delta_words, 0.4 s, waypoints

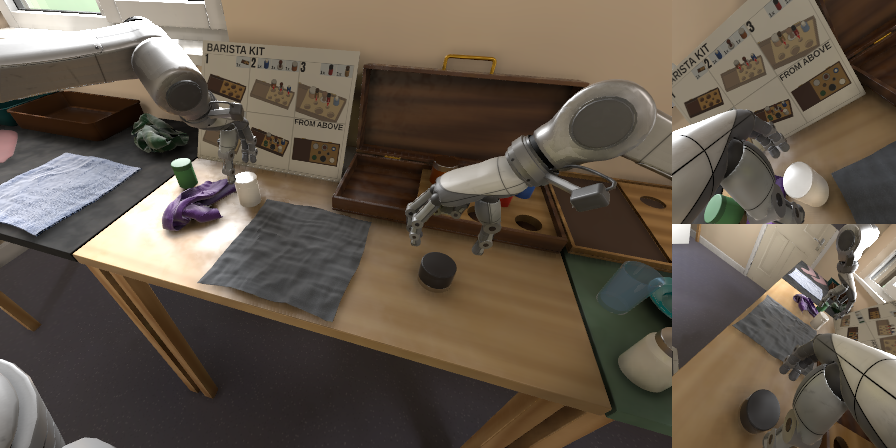R 174 335 336, 1 100 0, -93 1 36, 75, tips 11 5 134, 26 97 135, 7 97 135, -11 43 71. L -202 337 566, 0 100 0, -15 0 -99, 69, tips 12 -8 134, 26 -94 136, 7 -94 136, -11 -43 71. Base. Head 17 41. Camera 431, 0 66 75, 100 0 0

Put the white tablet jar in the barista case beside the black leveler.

R left 1 down 52 away 1 tipaway 0 open 1t500500500i500500500m500500500r500500500 L down 40 near 1 open 1t500500500i500500500m500500500r500500500 B500500500
